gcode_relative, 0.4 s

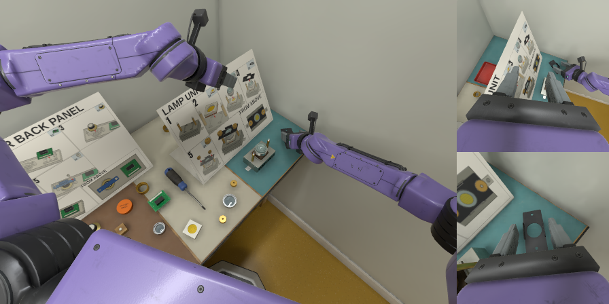R 683 -57 36, 70 31 -64, 40 -91 0, 62. L 551 183 338, 71 -21 -67, -29 -96 0, 56. Base. Head 18 56. Camera 118 23 674, 53 17 -83, 31 -95 0

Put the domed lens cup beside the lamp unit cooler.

T1 G91 G1 X-29.0 Y4.5 Z59.1 A0.1 B-0.4 C-4.2 S61.9
